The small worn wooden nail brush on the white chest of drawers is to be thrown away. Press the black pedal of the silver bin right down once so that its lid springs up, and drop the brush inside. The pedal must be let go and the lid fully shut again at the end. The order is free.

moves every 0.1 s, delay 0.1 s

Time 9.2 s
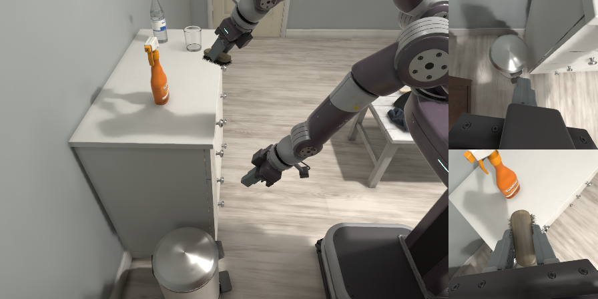C543 R497591443450580532559505580032e594530426 L517657380445583514525500597000e583550359

R516485449501481498500 L501509500
R516489448501480498500 L501510500
R517492449501480498500 L501510500
R517494449501480499500 L501509500
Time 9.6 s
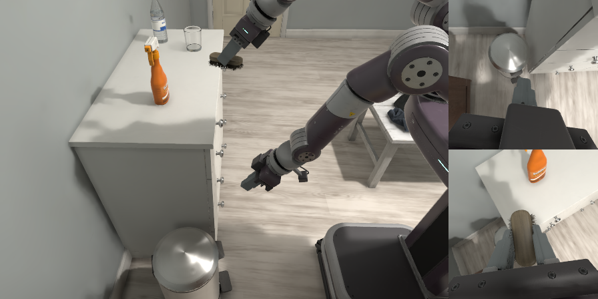C543 R503584422445581519536502593032e602522420 L517661380445583514525500597000e582553359

R517495449501481499500 L501509500
R517497450501483499500 L501509500
R516498452500486499500 L501509500
R515500457500489499500 L501508500501500501500
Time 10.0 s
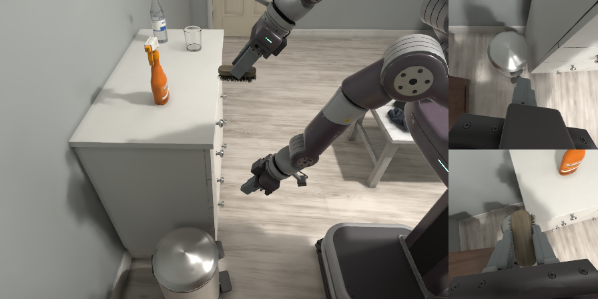C543 R509582402442582506510500599032e609518415 L517665380445583514525500597000e581557360

R509499473 L501505500
R504499490
R501500499499499500500
hold
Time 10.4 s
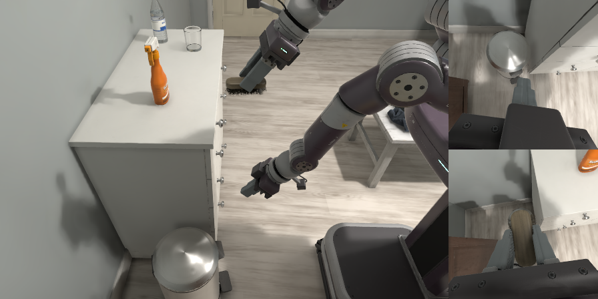C543 R513582390443582501501500600032e610517412 L517668380445582515525499597000e580559360

R501499500
hold
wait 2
L501498499
hold
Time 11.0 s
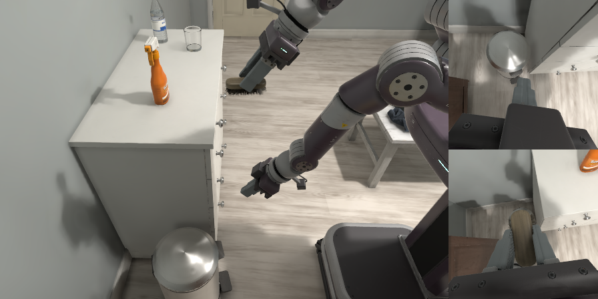C543 R513583390443582500500500600032e610517412 L517668380445582515525499597000e580559360

hold
hold
L501500500
R502502500e499504500 L501502500e499503501
R502506500e499508500 L501505500e499507501
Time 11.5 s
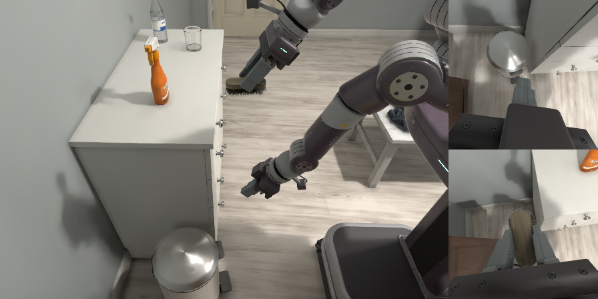C543 R513583390443582500500500600032e610517412 L517668380445582515525499597000e580559360

R501509500e499511499 L501509500e500511501
R501511500e499514499 L500511500e500514501
R501515500e499518499 L501515500e500517501
R501519500e499521499 L501519500e500521501
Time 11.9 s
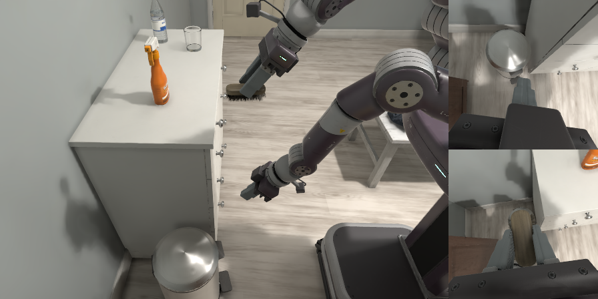C543 R513587390443582500500500600032e610521412 L517673380445582515525500597000e580563360

R501521499e498522499 L500521500e500523501
R501524500e498522499 L500524500e499526501
R501524500e498522499 L501525500e499526501
R501523500e498522499 L501523500e499524501
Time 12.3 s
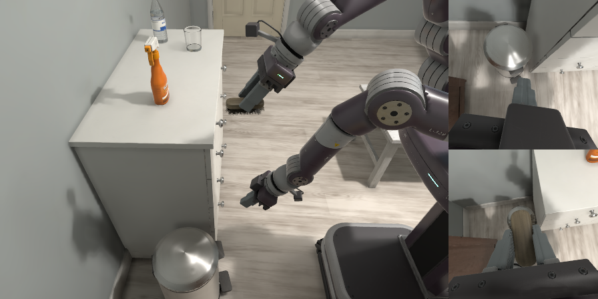C543 R513597390443582500500500600032e610530412 L517682380445582515525500597000e580572360

R502520500e499522500 L501519500e500521501
R502520500e499522500 L501520500e500522500
R501520500e499522500 L501521500e500523500
R501520500e499522499 L501519500e500521500
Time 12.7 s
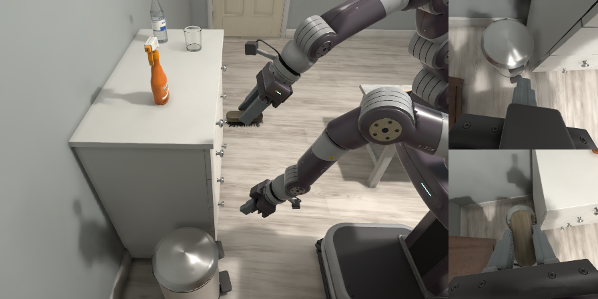C543 R513607390443582500500500600032e610539412 L517692380445582515525500597000e579581360

R501520500e499522500 L500519500e500521500
R501520500e499522500 L500521500e500523500
R501520500e499522500 L501520499e500522500
R501519500e499522500 L501518500e500520500
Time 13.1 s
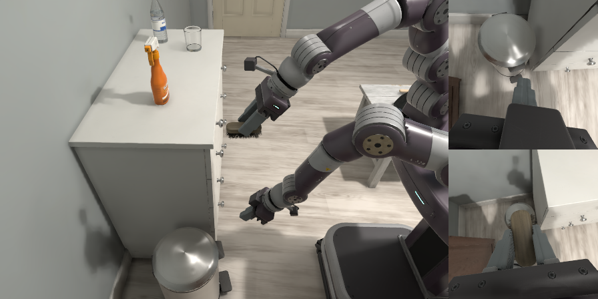C543 R513616390443582500500500600032e610548412 L517701380445582515525500597000e579591360

R501520500e499522500 L501520500e500522501
R501520500e499522499 L500521500e500523501
R501520500e499522499 L500520500e500522500
R501519500e499522500 L501519500e500521500
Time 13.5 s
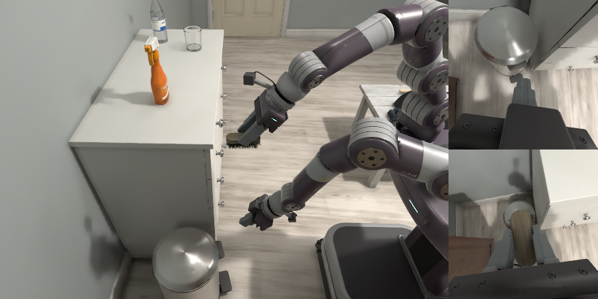C543 R513624390443582500500500600032e610557412 L517710380445582515525500597000e579599360

R501521500e499522499 L501521500e500522501
R501521500e499522499 L501521500e499523501
R501521500e499522499 L500520500e500522500
R501519500e499522500 L501519500e500521500
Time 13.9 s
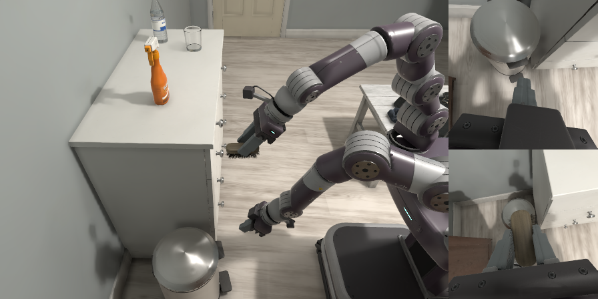C543 R513634390443582500500500600032e610566412 L517718380445582515525500597000e579608360

R501519500e499522500 L501519500e500521500
R501519500e499522500 L500519500e500521500
R501521499e499522499 L500521500e500523500
R501520499e499522499 L501521499e500523500
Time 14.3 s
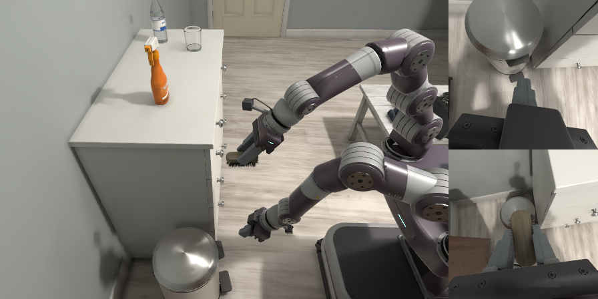C543 R513642390443582500500500600032e610575412 L517727380445582515525500597000e579617360

R501519500e499522500 L501520500e500521500
R501520500e499522500 L501520500e499522501
R501520500e499522500 L500520500e500521501
R501521500e499522500 L500520500e500522500
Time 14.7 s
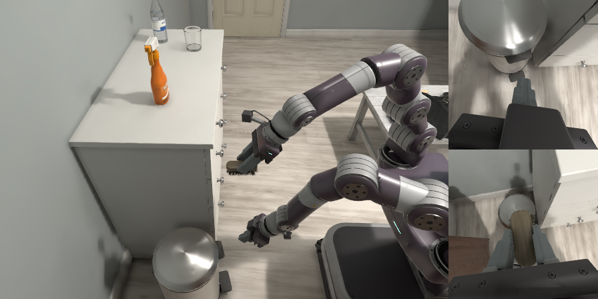C543 R513651390443582500500500600032e610584412 L517736380445582515525500597000e579626360

R501520500e499522500 L501520500e500522500
R501520500e499522500 L501520500e500522500
R501521500e499522500 L500521500e500523500
R501521500e499522500 L500521500e500522500
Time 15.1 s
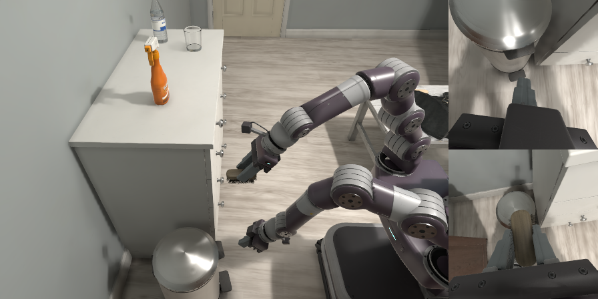C543 R513660390443582500500500600032e610592412 L517745380445582515525500597000e579635360

R501520500e499522500 L500520500e500522501
R501519500e499522500 L501520499e500521500
R501520500e499522500 L500520500e500522500
R501520500e499522500 L500520500e500521501
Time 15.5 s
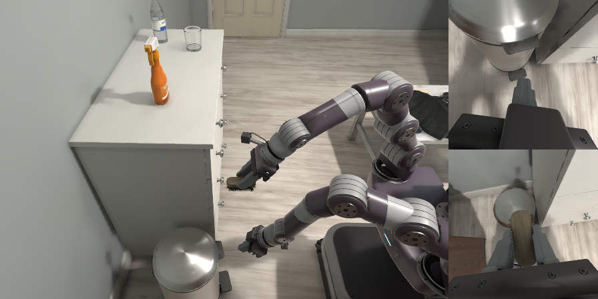C543 R513669390443582500500500600032e610601412 L517754380445582515525500597000e579644360

R501521500e499522500 L501520500e500522501
R500520500e499522500 L501520500e500521500
R500517500e499522500 L500518500e501520500
R501514500e500521500 L500515500e501517500
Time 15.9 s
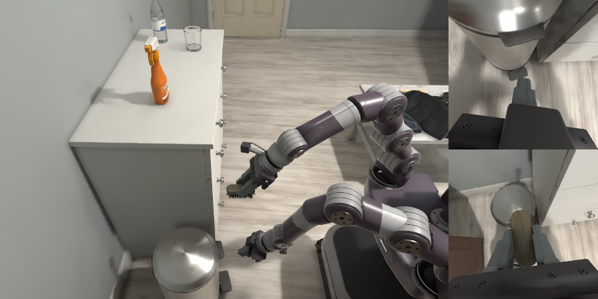C543 R513678390443582500500500600032e610610412 L517763380445582515525499597000e579653360

R501510500e500516500 L500510500e501513500
R501507500e500511500 L501507500e501509500
R501504500 L500504500
hold
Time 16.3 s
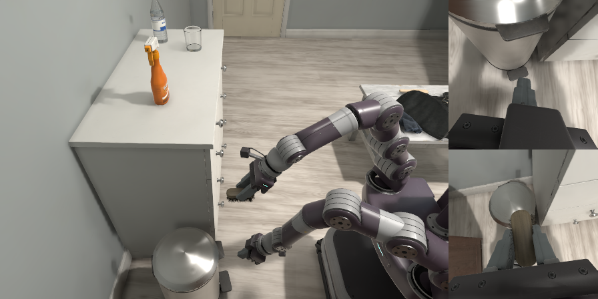C543 R513682390443582500500500600032e610617412 L517767380445582515525499597000e580658360

hold
hold
hold
R500502500 L501502500
R500507500e499509499 L501506500e500508501
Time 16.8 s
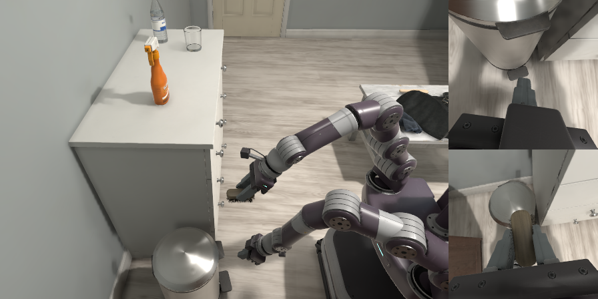C543 R513682390443582500500500600032e610617412 L517768380445582515525499597000e580659360

R501513500e499516500 L500513500e500515501
R501518500e500521500 L500519500e500521500
R501522499e499522499 L500523500e499524501
R501527500e498523499 L501526500e499527501
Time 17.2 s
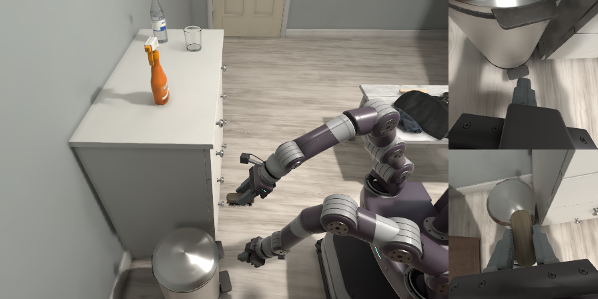C543 R513688390443582500500500600032e610623412 L517773380445582515525500597000e580664360

R501525500e498523499 L501524500e499525501
R501521500e499522500 L500521500e500523500
R501519500e499522500 L500520500e500522500
R500521500e499522500 L500521500e500522500
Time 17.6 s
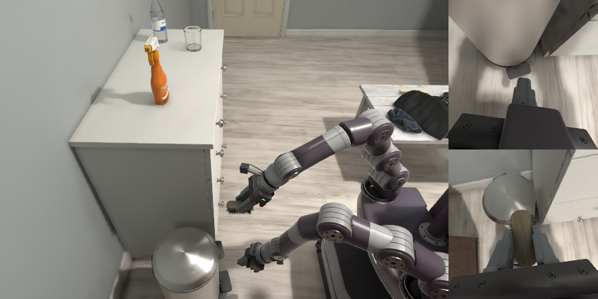C543 R513699390443582500500500600032e610632412 L517785380445582515525500597000e579674360

R500521500e499522500 L500521500e500522501
R501520500e499522500 L500519500e500521500
R501521500e499522500 L501521500e500522500
R501519500e499522500 L500519500e500521500
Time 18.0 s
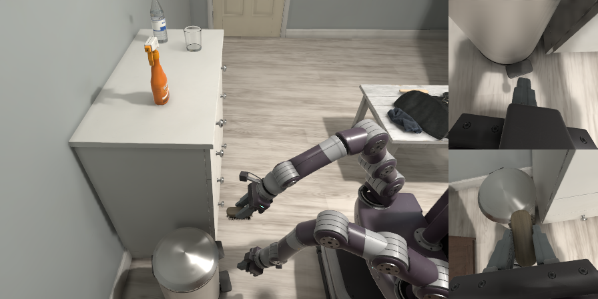C543 R513709390443582500500500600032e610641412 L517793380445582515525500597000e579683360

R500520500e499522500 L500520500e500522500
R501520500e499522500 L500520499e500522500
R501520500e499522500 L500520500e500522500
R501520500e500522500 L500520500e500522501
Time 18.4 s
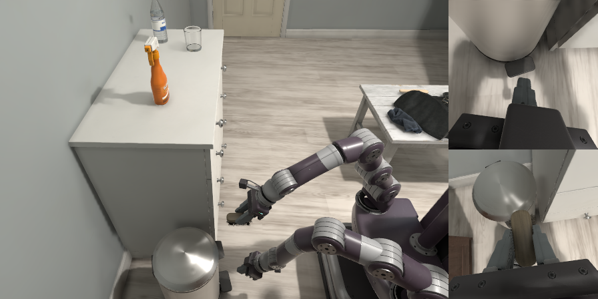C543 R513718390443582500500500600032e610650412 L517803380445582515525500597000e579692360

R500519500e499522500 L501519500e500521501
R500516500e500521500 L501516500e501518500
R501510500e500517500 L500510500e502513500
hold
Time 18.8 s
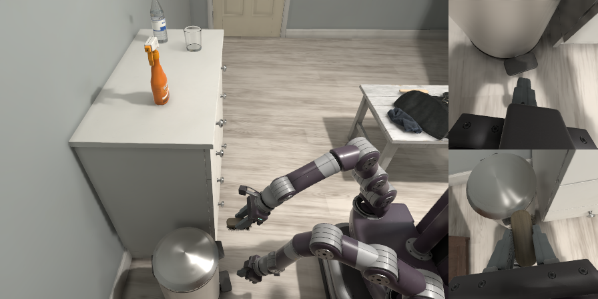C543 R513725390443582500500500600032e610659412 L517810380445582515525500597000e580701360

hold
hold
hold
R500500500
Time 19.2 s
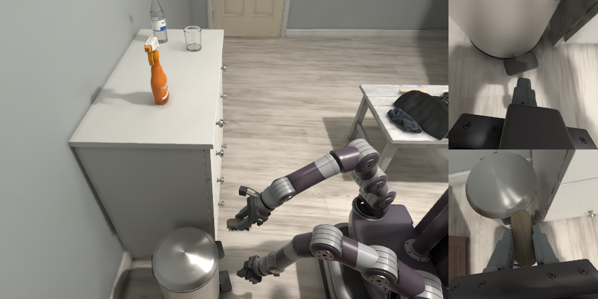C543 R513726390443582500500500600032e610661412 L517811380445582515525500597000e580702360

L498502501
L486511503500499500500
L473520506
L470525507
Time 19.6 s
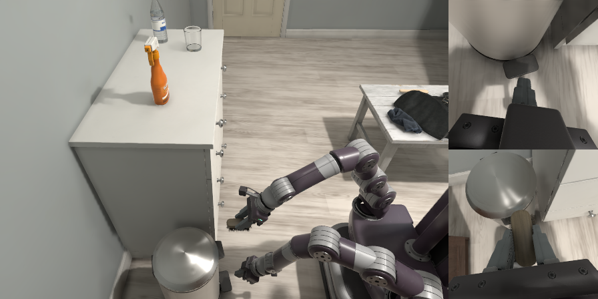C543 R513726390443582500500500600032e610661412 L513814381445582514525500597000e579705360

L473525506499500501500
L479524504
L485523503
L490519502
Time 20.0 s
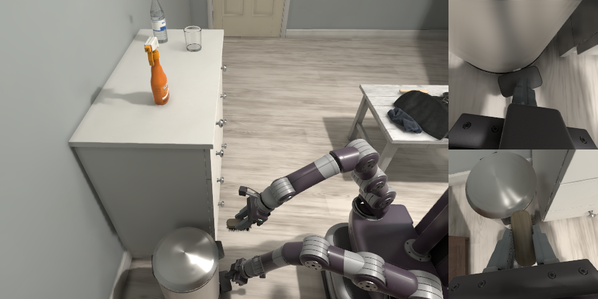C543 R513726390443582500500500600032e610661412 L503825383445582514525500597000e575720360

L494516502500499500500
L497512501
L499510500
L499508500
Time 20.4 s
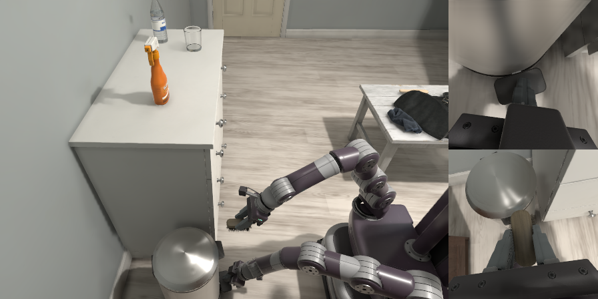C543 R513726390443582500500500600032e610661412 L501831384444582514524500597000e575730360

L499507500
L500507500
L501509500
L502512500
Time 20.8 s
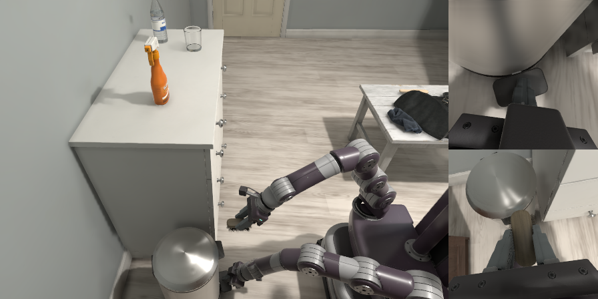C543 R513726390443582500500500600032e610661412 L501833384444582514524500597000e575733360

L502514499
L502515499
L502515499
L503514499
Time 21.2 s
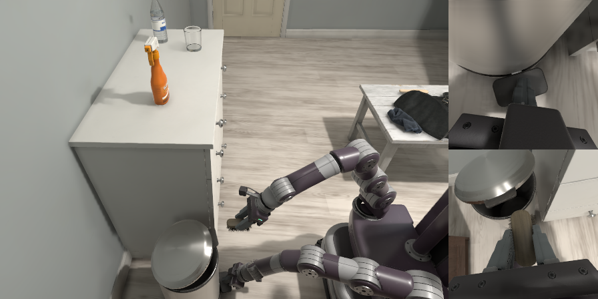C543 R513726390443582500500500600032e610661412 L501836384444582514524500597000e576736360

L503512499
L503511499
L503509499
L503509499
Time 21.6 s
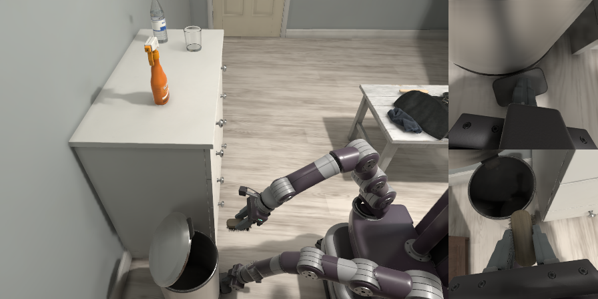C543 R513726390443582500500500600032e610661412 L501839384444581514524500597000e576739360

L503508499
L504508499
L504508499
L504508499
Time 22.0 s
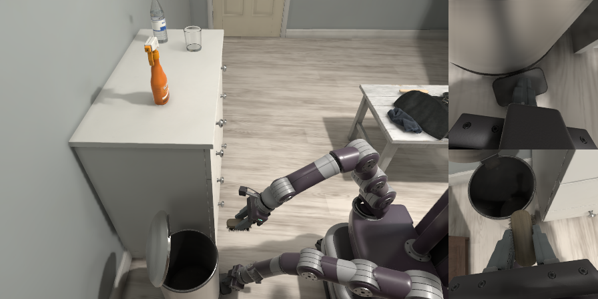C543 R513726390443582500500500600032e610661412 L500840384443581514524500597000e576741360

L504509499
hold
hold
R482505494500500502500
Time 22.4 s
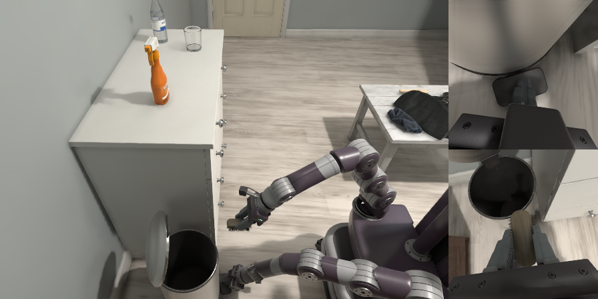C543 R513726390443582500500500600032e610661412 L500840384443581514524500597000e576741360

R464509488500500505500 L504510499
R455514485500500506500
R454514485500500507500 L504511499
R453516485500500508500
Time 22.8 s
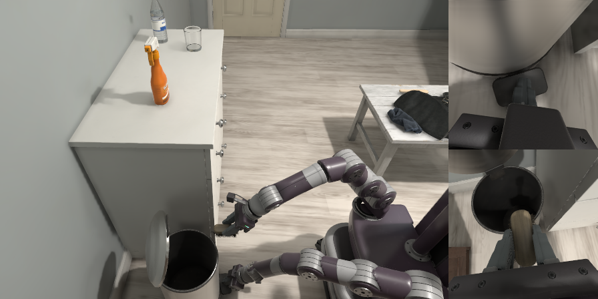C543 R499730385439579500500500600032e601669409 L500840384443581514524500597000e576741360

R454518485500500508500
R455522485500500508500
R458527486500500507500
R466532489500500507500
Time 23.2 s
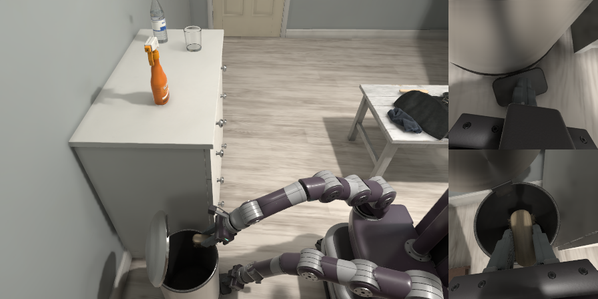C543 R481738380431573500500500600032e587688403 L500840384444581513524500597000e576741360

R474534492500500507500
R482532494500500506500
R489531496500500505500
R494527497500499504500
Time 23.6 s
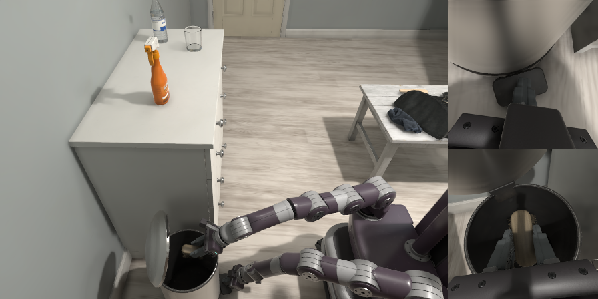C543 R471752377426567501501500600032e579712400 L500840384444581514524500597000e576741360

R498522498500499503530
R499513500
R500504500
hold
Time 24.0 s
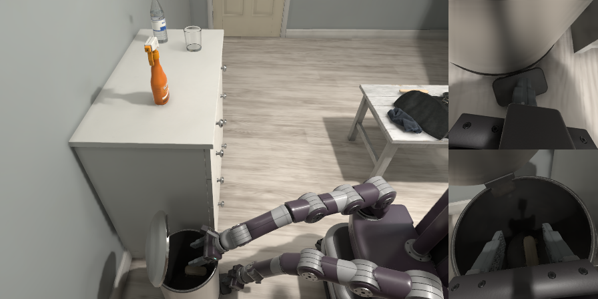C543 R470760376423564500500500600062e579714400 L500840384444581514524500597000e576741360

hold
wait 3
R499501500
hold
hold
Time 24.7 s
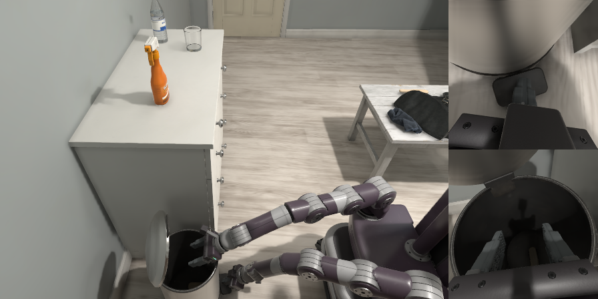C543 R470760376424565500500500600062e579715400 L500840384444581513524500597000e576741360

hold
hold
R502482501500500500531
R506464502
R514454504500500498500
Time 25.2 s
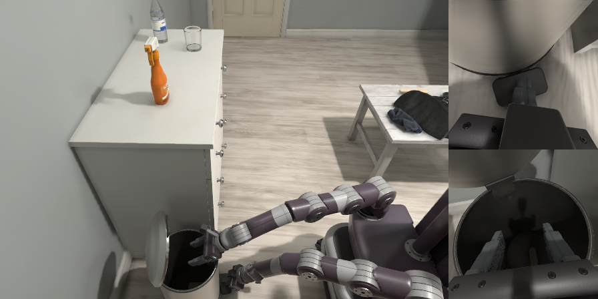C543 R470755376423564500500500600080e579714400 L500840384444581514524500597000e576741360

R522458507500500495500
R530463510500500493500
R537470512500500492500
R543476514500500492500
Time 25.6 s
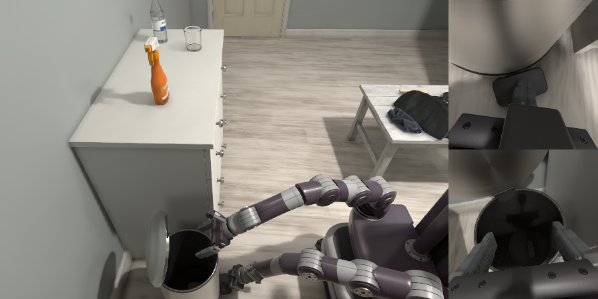C543 R480738379427569500500500600093e585692402 L500840384443581514524500597000e576741360

R546480514500501492500
R547483515500501491500
R547485515500500491500 L505510499
R548486515500500491500 L505502499
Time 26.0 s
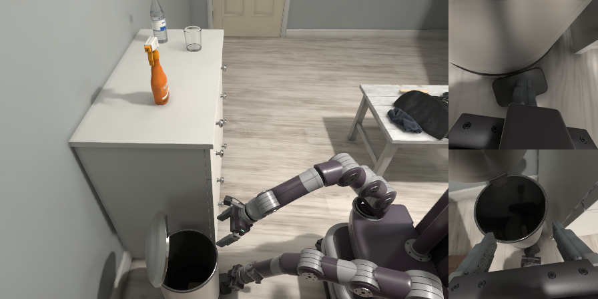C543 R499730385435576500500500600093e598672407 L500840384443581514524500597000e576742360

R545488514501500491500 L505494499
R530492509 L504489499
R512496504500500497500 L501484500
L501487499
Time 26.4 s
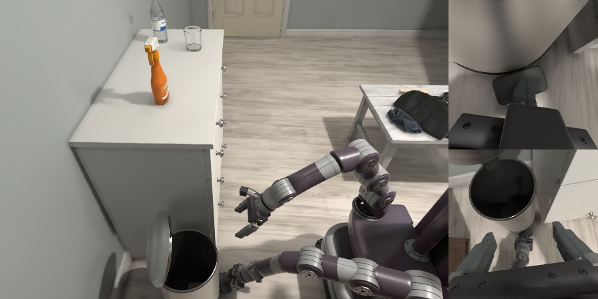C543 R513726390441581500500500600093e611661412 L501837384445582513524500597000e576738360

L501488499
R501500500 L501489499
L501488500
L504484499
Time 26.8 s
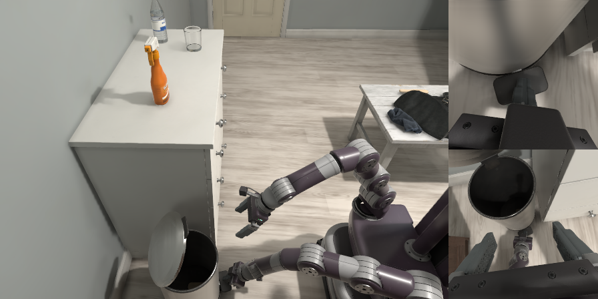C543 R513726390442582500500500600093e611661412 L501833384444582514524500597000e575732360

Re498501500 L508478498500500500540e500473500
Re498501500 L516473496500501501540e501463500
L524472495500501500540
L529473494501500500540
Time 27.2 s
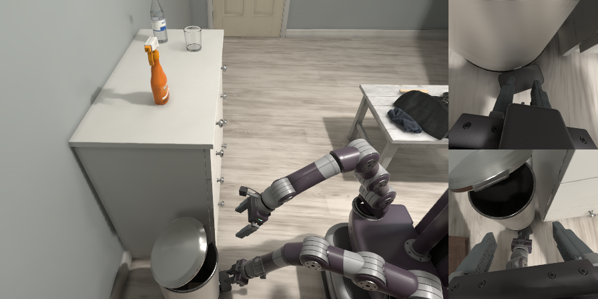C543 R514726390443582500500500600093e611661412 L506824382444582513524501597040e576722361

L528476493501500500540
L519485495500500500525
hold
hold
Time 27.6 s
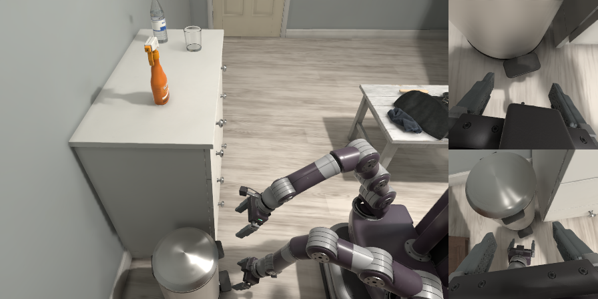C543 R514726390442582500500500600093e611661412 L515815380444582514524500597094e578707360

hold
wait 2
L500500500
L499500500
hold
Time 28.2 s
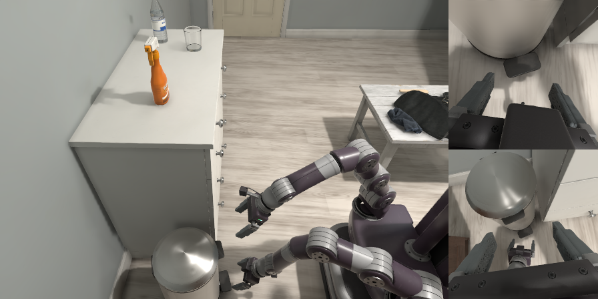C543 R514726390442582500500500600093e611661412 L515816380444582514524500597094e578707360

hold
hold
hold
hold
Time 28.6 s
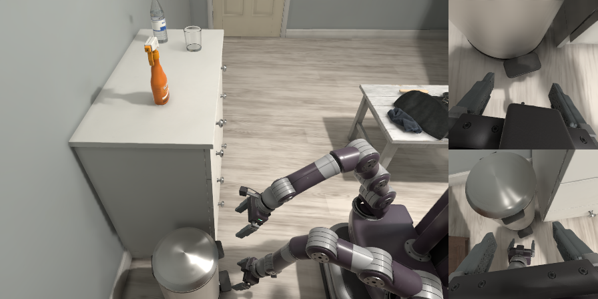C543 R514726390442582500500500600093e611661412 L515816380444582514524500597094e578707360

hold
hold
hold
hold
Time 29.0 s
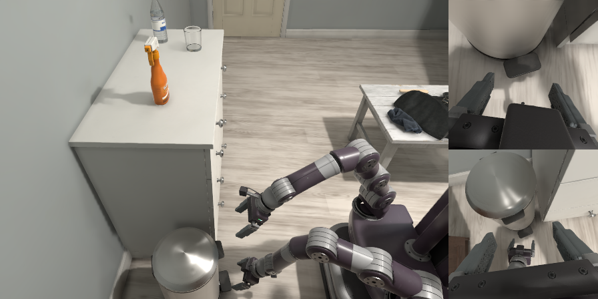C543 R514726390442582500500500600093e611661412 L515816380444582514524500597094e578707360

done
